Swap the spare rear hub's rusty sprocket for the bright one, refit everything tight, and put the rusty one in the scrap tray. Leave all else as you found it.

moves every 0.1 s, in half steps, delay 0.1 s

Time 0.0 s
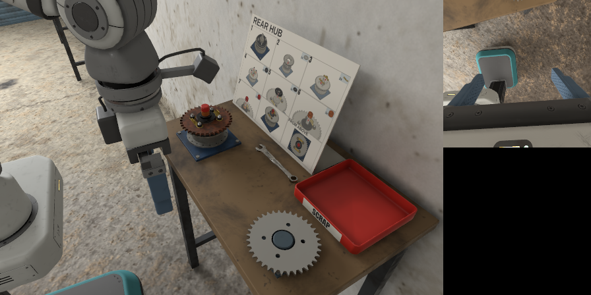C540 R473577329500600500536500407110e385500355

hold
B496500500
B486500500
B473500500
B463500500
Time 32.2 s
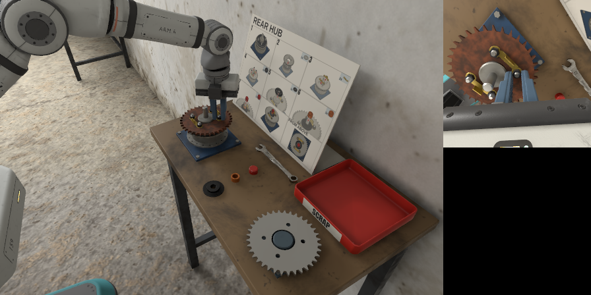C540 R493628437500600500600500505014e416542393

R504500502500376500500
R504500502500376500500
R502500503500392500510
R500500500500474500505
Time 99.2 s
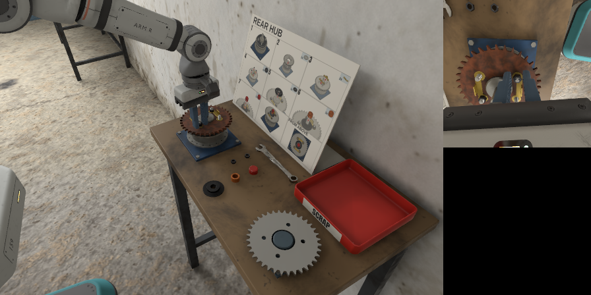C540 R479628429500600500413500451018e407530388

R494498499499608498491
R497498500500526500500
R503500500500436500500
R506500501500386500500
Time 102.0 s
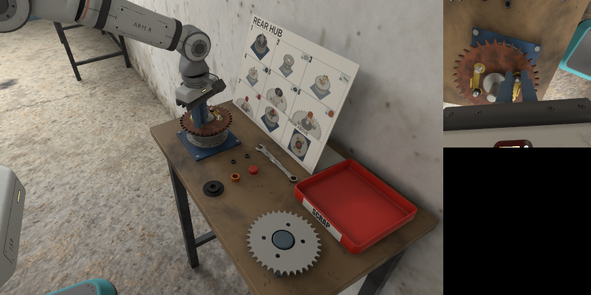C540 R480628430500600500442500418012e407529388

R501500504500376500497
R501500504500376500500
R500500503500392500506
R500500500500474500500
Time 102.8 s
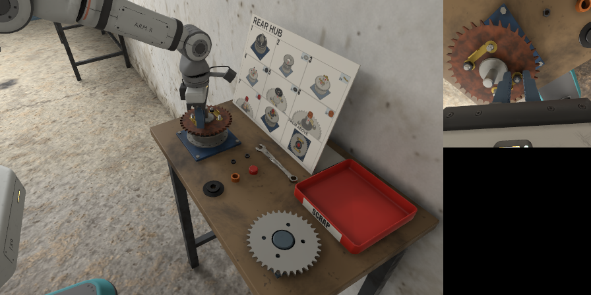C540 R480628430500600500483500401018e407530388

R498500497500624500500
R496498495500624500500
R495498496500624500500
R494500499500624500500
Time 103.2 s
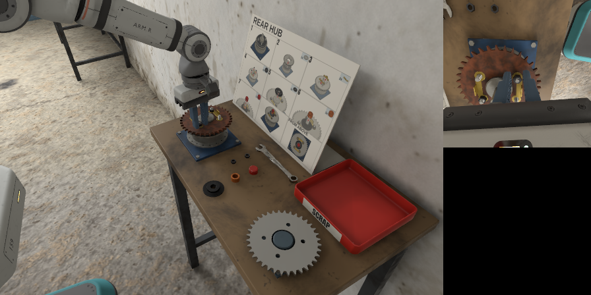C540 R479628429500600500408500461018e407529387

R496500501500608500491
R500500500500526500500
R503500500500434500500
R503500500500386500500
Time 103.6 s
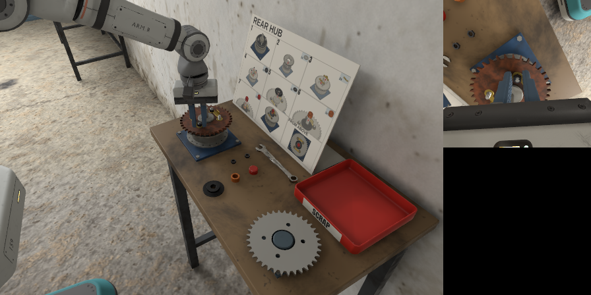C540 R479628429500600500400500492014e406529387

R504500502500376500500
R504500502500376500500
R502500503500376500497
R502500503500376500497
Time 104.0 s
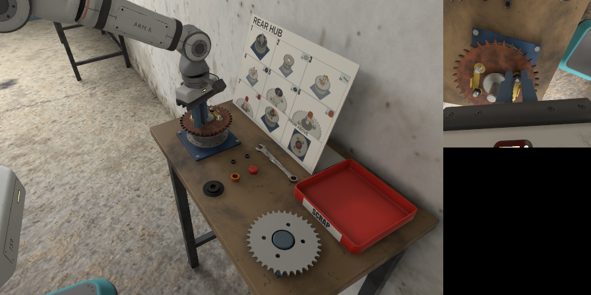C540 R480628430500600500452500412012e407530388

R501500504500376500497
R501500504500376500505
R498500504500392500510
R500500500500474500506
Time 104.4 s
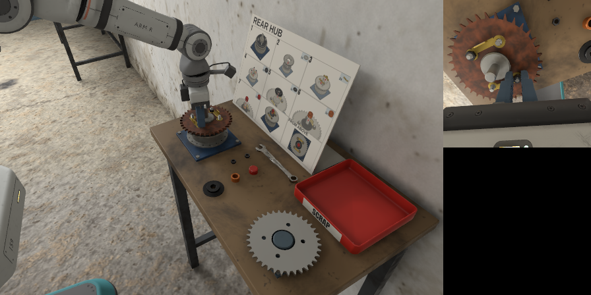C540 R480628431500600500535500406012e407530388

R500500497500564500500
R501500494500614500500
R499500496500624500500
R498498497500624500500
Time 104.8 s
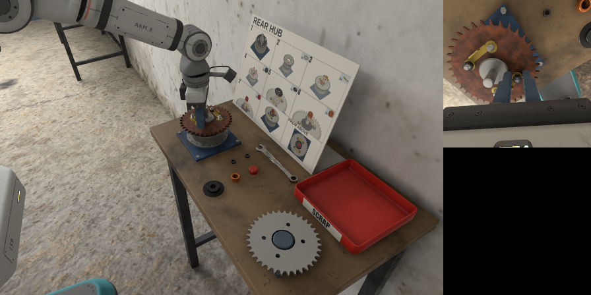C540 R480628430500600500473500404018e407530388

R498498497500624500500
R496498495500624500500
R495500496500624500500
R494500499500624500500
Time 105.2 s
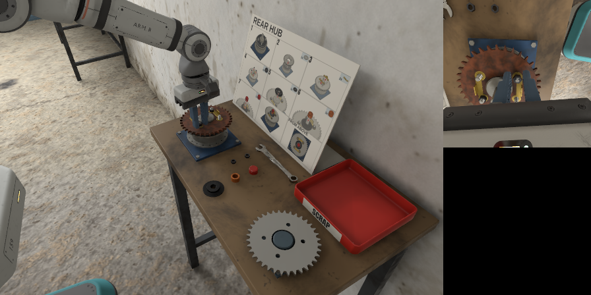C540 R480628429500600500413500451018e407529387

R496500501500616500500
R497500500500576500500
R499500498500530500500
hold
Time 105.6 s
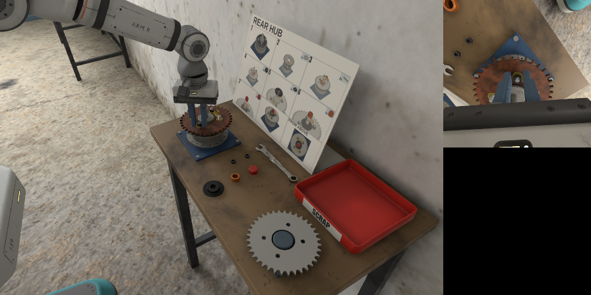C540 R479628429500600500401500516018e406529387

hold
R501500502500450500491
R504500502500400500500
R504500502500378500500
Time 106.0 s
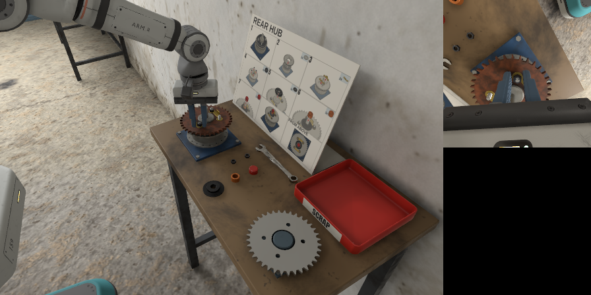C540 R479628429500600500402500482015e407529387

R504500502500376500500
R504500502500376500500
R504500502500376500500
R502500503500376500496
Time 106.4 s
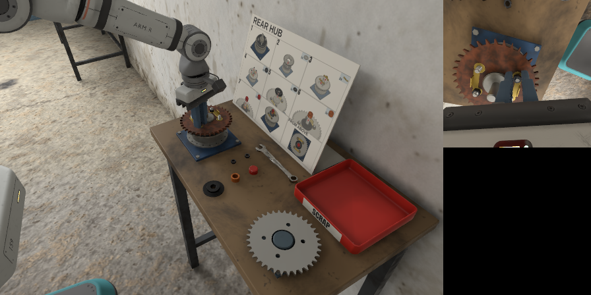C540 R480628430500600500452500412014e407530388

R502500503500376500504
R501500504500376500500
R501500504501392502510
R501500502500474500505
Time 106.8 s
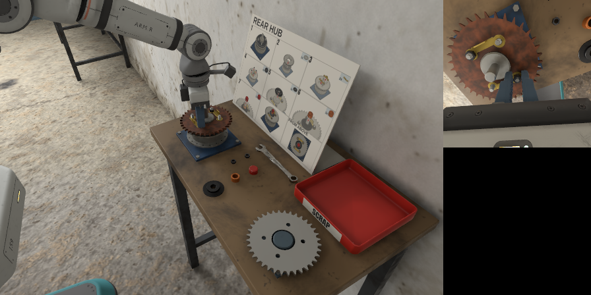C540 R480628431500600500527500404014e407530388

R500500497500566500500
R499498496500614500500
R498498494500624500500
R499500496500624500500
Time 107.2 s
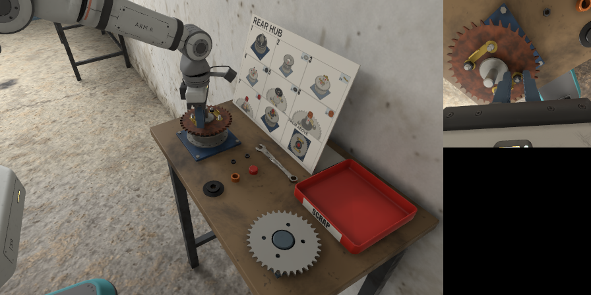C540 R480628430500600500483500401019e407530388

R496500495499624498500
R496498495499624498500
R496498498500624500500
R494500499500624500500
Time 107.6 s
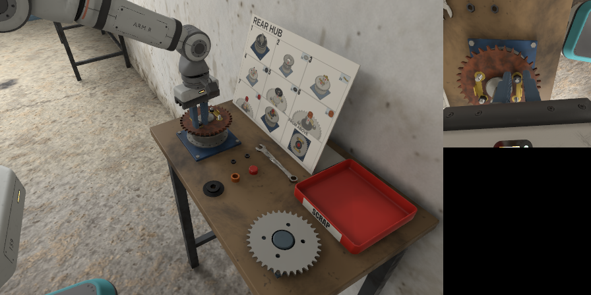C540 R479627429500600500413500451019e407529388

R494500499500608500491
R498500501500526500500
R503500500500434500500
R504500502500386500500
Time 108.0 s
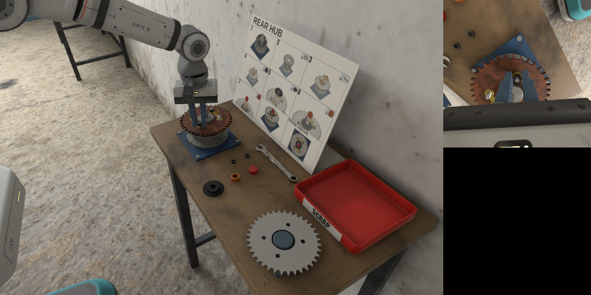C540 R479627429500600500402500482014e407529387

R504500502500376500500
R504500502500376500495
R502500503500376500500
R502500503501376502500
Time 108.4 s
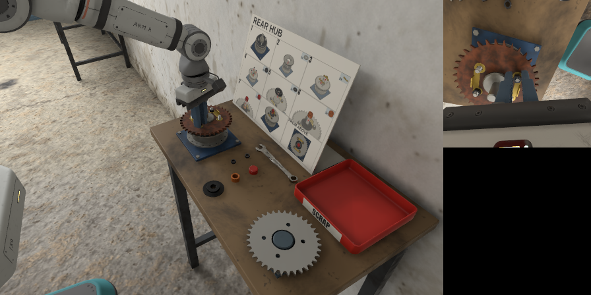C540 R480627430500600500452500412014e407530388

R501500504501374502500
R501500504500376500500
R499500506502392499510
R500500500500474500505
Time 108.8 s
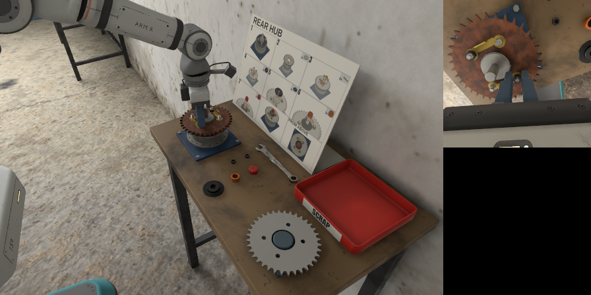C540 R480627431500600500535500406014e407530388

R500500497500566500500
R501500494500614500500
R499500496500624500500
R499500496500624500500
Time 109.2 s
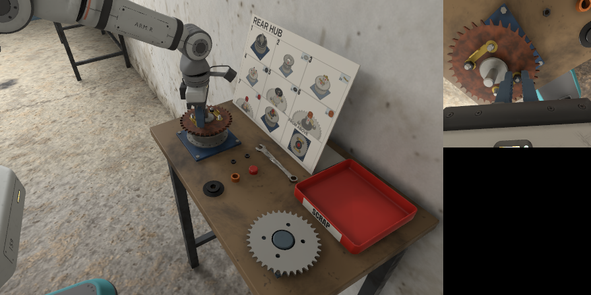C540 R480627430500600500473500404014e407530388

R498500497499624498500
R495500496499624498500
R495500496500624500500
R496500498500624500500
